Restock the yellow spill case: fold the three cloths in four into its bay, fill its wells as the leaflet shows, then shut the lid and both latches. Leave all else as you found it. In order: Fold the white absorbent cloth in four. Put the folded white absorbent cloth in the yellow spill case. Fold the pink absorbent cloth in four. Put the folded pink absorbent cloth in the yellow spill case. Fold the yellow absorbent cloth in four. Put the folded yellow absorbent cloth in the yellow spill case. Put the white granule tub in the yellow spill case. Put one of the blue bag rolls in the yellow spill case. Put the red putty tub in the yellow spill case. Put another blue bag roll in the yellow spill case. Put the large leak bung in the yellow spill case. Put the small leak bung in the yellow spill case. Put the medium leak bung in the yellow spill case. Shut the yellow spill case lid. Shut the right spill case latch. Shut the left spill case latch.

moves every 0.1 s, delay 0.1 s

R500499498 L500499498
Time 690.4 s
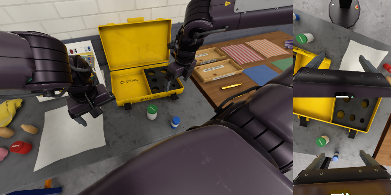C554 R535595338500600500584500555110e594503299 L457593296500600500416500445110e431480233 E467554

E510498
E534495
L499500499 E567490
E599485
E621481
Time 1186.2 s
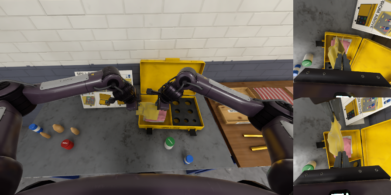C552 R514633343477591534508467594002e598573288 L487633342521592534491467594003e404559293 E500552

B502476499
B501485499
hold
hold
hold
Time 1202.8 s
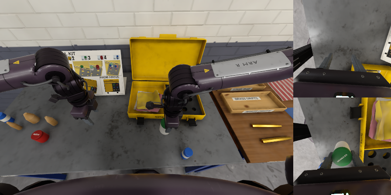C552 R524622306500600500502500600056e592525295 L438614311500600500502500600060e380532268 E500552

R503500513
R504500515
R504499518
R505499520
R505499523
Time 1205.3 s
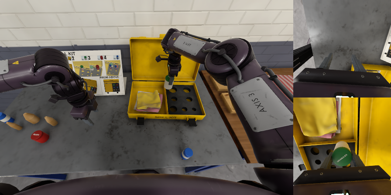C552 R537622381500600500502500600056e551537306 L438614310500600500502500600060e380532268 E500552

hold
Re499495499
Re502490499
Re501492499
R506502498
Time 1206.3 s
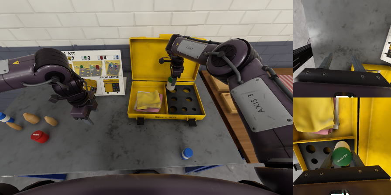C552 R543628383500600500502500600056e553540306 L438614310500600500502500600060e380532268 E500552

R513510501e489528500
R513509499501500500500e492525499
R509505497e493519499
R504502496
R502499496
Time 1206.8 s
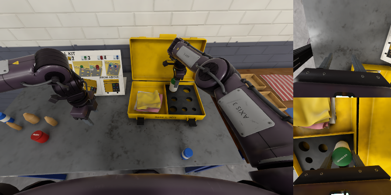C552 R548632384500600501502499600056e549550306 L438614310500600500502500600060e380532267 E500552

hold
hold
R501503496e500505500 L501503499e502503503
R501510496e500513500 L501510499e502510503
R501515496e499519500 L501516499e502517503
R501516496e499519500 L501516499e502518503
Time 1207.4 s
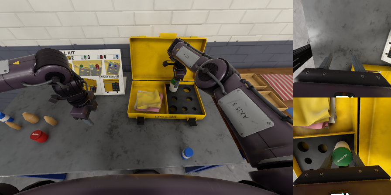C552 R548632384500600501502499600056e550551306 L438614310500600500502500600060e380533268 E500552

R501511496e499514500 L501511499e501512503
hold
hold
R501499496500500501514
hold
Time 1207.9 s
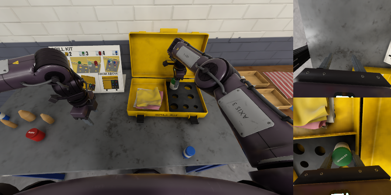C552 R548632384500600501502499600056e550550306 L438614310500600500502500600060e380532268 E500552

hold
hold
R502498496
R502492496
R501484496
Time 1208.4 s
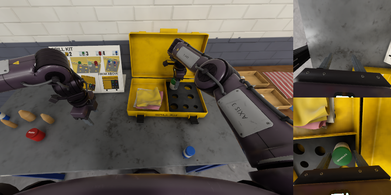C552 R548632384499600500502500600070e550549306 L438614310500600500502500600060e380532268 E500552

R501475496
R501468495
R501470495e505478500
R501477495
R502487494
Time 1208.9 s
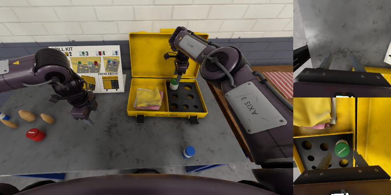C552 R548618384499600501502499600070e552538306 L438614310500600500502500600060e380532268 E500552

R500495494500500500500
R499500493 L501499500e503495503
R498500491 L501499501e504491503
R497500488 L500499501e504492503
R495499486 L501498501e503495503
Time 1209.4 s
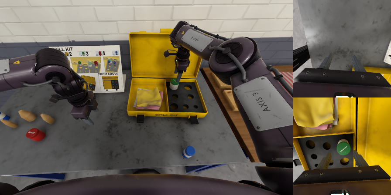C552 R547616382500600501502499600070e557535305 L438614311500600500502500600060e381529268 E500552

R493499484 L501498502e504494504
R492499483 L500499502500499500500e505493504
R491500481 L499499504e504493503
R490500480500499500500 L499499504e505494504
R488499479 L500498504
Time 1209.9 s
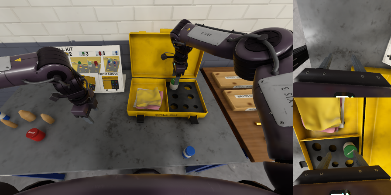C552 R541616374500600501502499600070e568530304 L438614313500600500501500600060e382526268 E500552

R487499477 L500498505
R486499476 L499499505
R484499474e507494497 L499499506
R483500472e505491496 L499498507
R482500471499500501497 L499498507
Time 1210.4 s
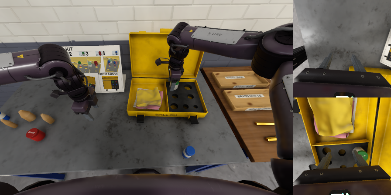C552 R533615361500600501501499600070e575525301 L437614317501600500501500600060e383526270 E500552

R481499469 L499498507500499501500
R480499468500499500500 L499498507
R479499466e499492498 L499498508
R478499465e496489498 L499498509
R477499463e495495500 L499498509
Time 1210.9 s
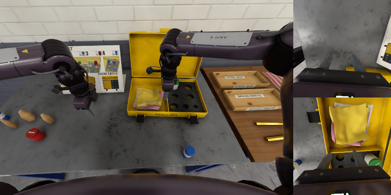C552 R521615344500600501500499600067e577522299 L436613322500600500501500600060e385525272 E500552

R476500462e495499501 L499498509
R475500461 L499498510
R474499460 L498498511
R473500458 L498498511
R472500456e482500504 L498498510
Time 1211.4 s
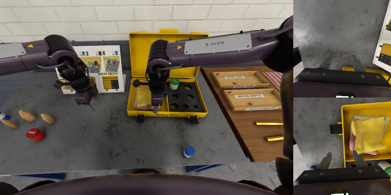C552 R507615323500600501500499600067e573522301 L434612328500600500501500600060e387524275 E500552

R471499455e476492502 L498498511501499500500
R471499455499499501500e473490501 L499498511
R482499470e482494500 L499498507
R495500488e493500500
hold
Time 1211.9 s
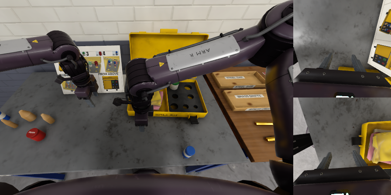C552 R494615304500600500500500600067e564519301 L434612333500600500500500600060e389524277 E500552

R502499500500500500500
hold
hold
B500502500
B500507500
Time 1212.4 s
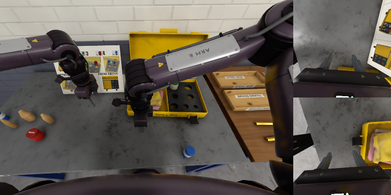C552 R494615304500600500500500600067e563518301 L433612333500600500500500600060e389524277 E500552

B500514500
B499520501
B499525502
B499530502
L500499498 B499536501
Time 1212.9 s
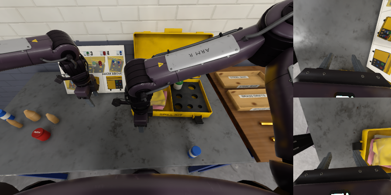C552 R494615304499600500499500600067e561518301 L433612333500600500500500600060e387524277 E500552

B499541501
B499544502
B499548503
B499552503
B499555502
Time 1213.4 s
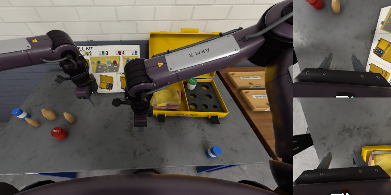C552 R494615304499600500499500600067e560518301 L433612333500600500500500600060e385524277 E500552

B499557502
B498559503
B498561503
B498561503
B499561503
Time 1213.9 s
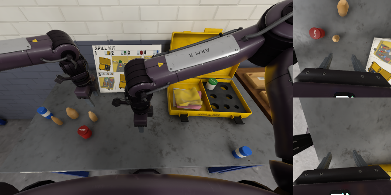C552 R494615304500600500500500600067e560518301 L433612333500600500500500600060e385524277 E500552

B499561503
B498560502
B498558502
B499555503
B499552503
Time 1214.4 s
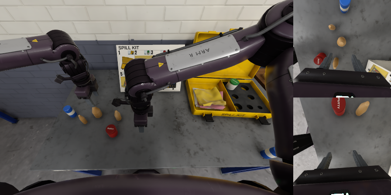C552 R495615304500600500499500600067e561518301 L434612333500600500500500600060e386524277 E500552

B499550502
B499546502
B499541502
B499536502
B499532501
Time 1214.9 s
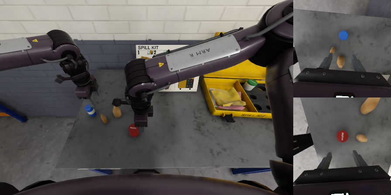C552 R495615304500600500499500600067e563518301 L434612333500600500500500600060e388523277 E500552

B499526501
B499520501
B500515501
B500509500
hold
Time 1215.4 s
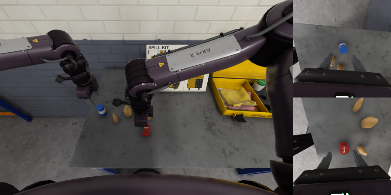C552 R495615304500600500499500600067e564518301 L434612333500600500500500600060e390523278 E500552

hold
R503500499 L502500499500500500497
R505507500 L501506499
R507514501 L501513500
R508516502 L501515501
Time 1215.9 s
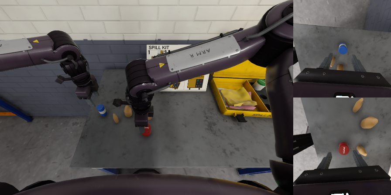C552 R495618304500600500499500600067e564520302 L434614333500600500500500600057e389525278 E500552

R509516502500501500500 L503515501
R509515502 L503514500
R508515501 L503514499500501501500
R505514500 L502514499
R503514499 L501514499
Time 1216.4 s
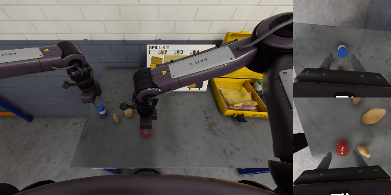C552 R500626306500600500500500600067e566525303 L435623334499600500500500600057e390528281 E500552

R502514499 L501513499
R501514499 L501513499
R501513498 L501513499
R501512499e496506502 L501512499
R501513499e496506502 L501512499
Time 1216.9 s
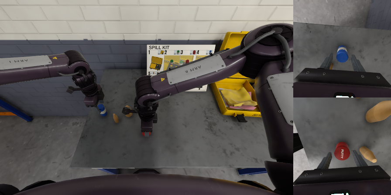C552 R500634305500600500500500600067e565530304 L435631334499600500500500600057e391532283 E500552

R501512499e497507502 L501511499
R501506499e497504501 L501507498
R501501499
hold
hold
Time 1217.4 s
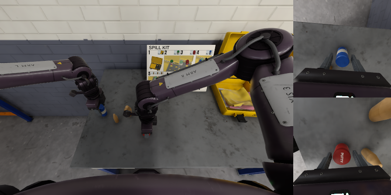C552 R500639305500600500500500600067e564531305 L435635334499600500501500600057e392533283 E500552

hold
hold
L500499500
R501499500
hold
hold
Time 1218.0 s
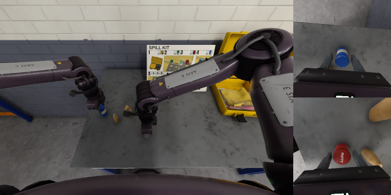C552 R500639306500600500500500600067e564531305 L435635334499600500501500600057e391533283 E500552

hold
R501500499500500500495 L501499499500500500495
hold
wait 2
R500499499500500500495 L501499499500500500495
hold
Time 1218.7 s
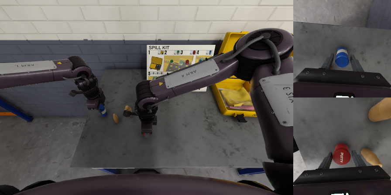C552 R500639306500600500500500600056e564531305 L435635334500600500501500600047e391533283 E500552

R501499499500500500495 L501499499500500500495
hold
R501500499500500500495 L501499499500500500495
hold
R501500499500500500495 L501499499501500500495
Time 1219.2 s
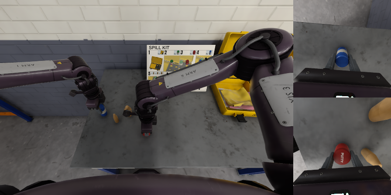C552 R500639306500600500500500600049e564531305 L435635334500600500501500600037e392533283 E500552

hold
L500499499500500500500
hold
L501499499
hold
hold
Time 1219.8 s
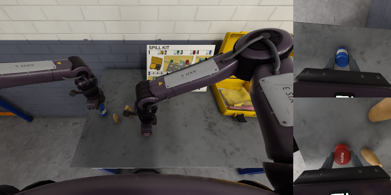C552 R500639306500600500500500600049e564531305 L435635334500600500501500600037e391533283 E500552

R501491499 L501490499
R501482499 L501481499e501490498
R501476499 L501475498
R501473498 L501473498
R505469500 L501469499
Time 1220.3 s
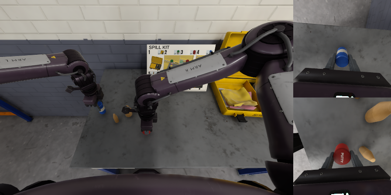C552 R500629306500600500500500600049e566526303 L435625334500600500501500600037e390528281 E500552

R508466502e512480492 L501466499
R512468505e515481491 L501468499
R514473506e516485491 L501473498
R514482508 L503483498
R514490511 L504491497
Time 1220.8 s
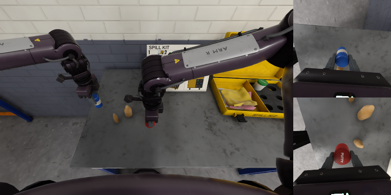C552 R506614309500600500500500600049e574517299 L435610334500600500501500600037e390523278 E500552

R514495514 L507496495e504494502
R514496516 L510497492e505492502
R515497518 L513497490e506491502
R516497520 L514497488e505493502
R517497523 L516497486
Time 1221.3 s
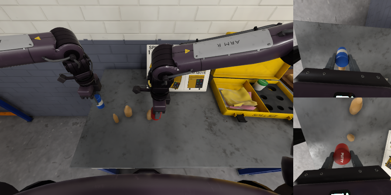C552 R513613319500600499500501600049e579517297 L440609330500600500500500600037e391519278 E500552

R516498523501501500500 L517498487
R510499514 L511499492
R503499504
L500499498
hold
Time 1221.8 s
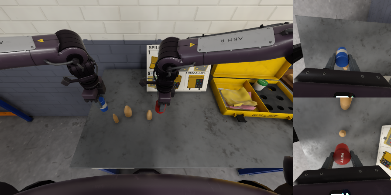C552 R517612326500600500501500600049e581517296 L444609327500600500501500600037e392519278 E500552

hold
hold
B500499500
B500495500
B501489499
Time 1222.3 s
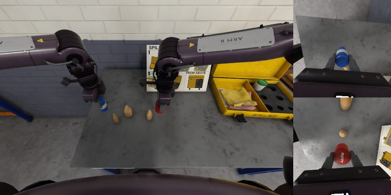C552 R518612326500600500501500600049e581517296 L444609327500600500501500600037e392519278 E500552

B501482499
B502476498
R504499499 B502470498
B502464497
B502459497
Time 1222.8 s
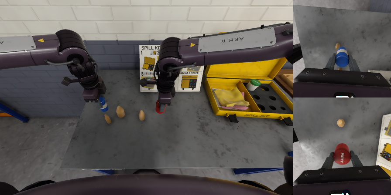C552 R518612326500600500501500600049e582517296 L445609327500600500501500600037e393519279 E500552

L501499498 B503455497
B503450497
B504446496
B504442495
B504439495
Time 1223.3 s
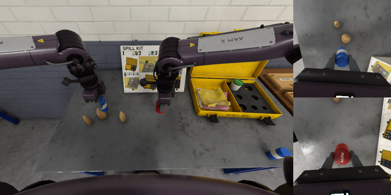C552 R518612326500600500501500600049e582517296 L445609327500600500501500600037e393519279 E500552

B504436496
B504434496
B504433495
B504431494
B504430495
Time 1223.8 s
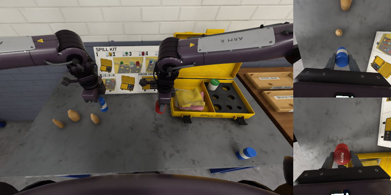C552 R517612326500600500501500600049e581517296 L444609327500600500501500600037e392519278 E500552

B504430495
B504431495
B504432495
B504433495
B504435495
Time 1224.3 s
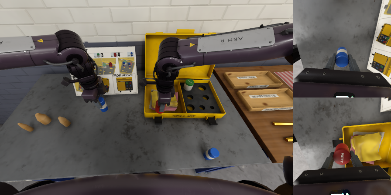C552 R517612326500600500501500600049e581517296 L444609327500600500501500600037e392519278 E500552

B504438496
B504441496
B504445496
B503449496
B503453497
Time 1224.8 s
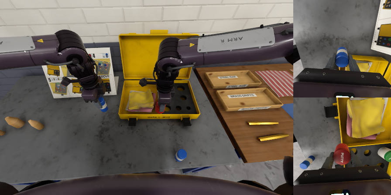C552 R517612326500600500501500600049e580517296 L444609327500600500501500600037e391519278 E500552

B503458497
B502463497
B502468497
B502474498
B501480499
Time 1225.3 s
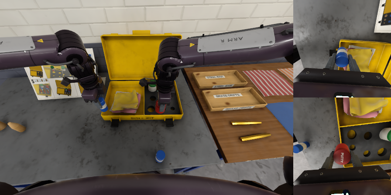C552 R517612326500600500501500600049e580517296 L444609327499600500501500600037e391519278 E500552

B501486499
B501492500
hold
hold
hold
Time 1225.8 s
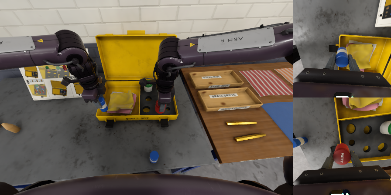C552 R517612326500600500501500600049e581517296 L444609327500600500501500600037e392519278 E500552

hold
hold
hold
R506499514
R511499529
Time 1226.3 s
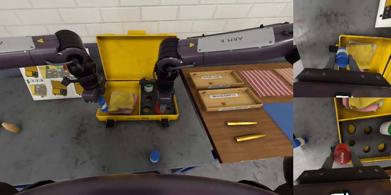C552 R518612328500600500501500600049e581517296 L444609327500600500501500600037e392519279 E500552

R512500533500499500500
R511500532
R511500531
R510499529
R509499528501499500500e485502505
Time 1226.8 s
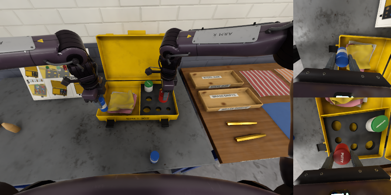C552 R524613346500600500500500600049e577519298 L444609327500600500501500600037e392519278 E500552

R508500528e482503506
R507500528e481505507
R506501526500499500500
R505502526
R505503527
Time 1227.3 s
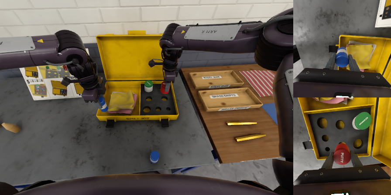C552 R527614362500600499498501600049e567522301 L444609327500600500501500600037e392519278 E500552

R504505527
R504506527
R504508525
R503508521
R503508515
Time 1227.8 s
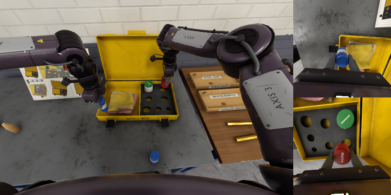C552 R529618377500600499498501600049e551532305 L444609326500600500501500600037e392519278 E500552

R502508509
R501508503
R502508498
R502509497
R502510496
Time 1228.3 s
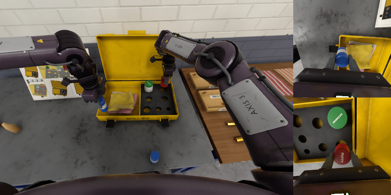C552 R529624381500600500498500600049e546539305 L444609326500600500501500600037e392519278 E500552

R501510496
R501509497
R501505497
hold
hold
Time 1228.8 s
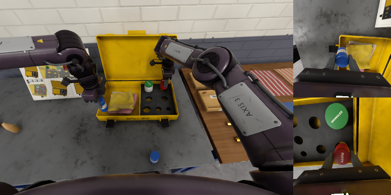C552 R529628381500600500498500600049e545542305 L444609326500600500501500600037e392519278 E500552

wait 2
R502499496
R502500496
R502502496
R502503495
R501504494
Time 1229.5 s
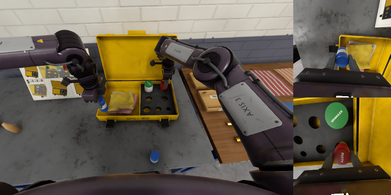C552 R529629380500600500498500600049e546542305 L444609326500600500501500600037e392519278 E500552

R501503495
hold
hold
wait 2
R502499496
R502499494
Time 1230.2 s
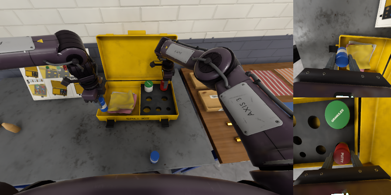C552 R529630380500600500498500600049e547542305 L444609326500600500501500600037e392519278 E500552

R503498494
hold
hold
hold
R501499497
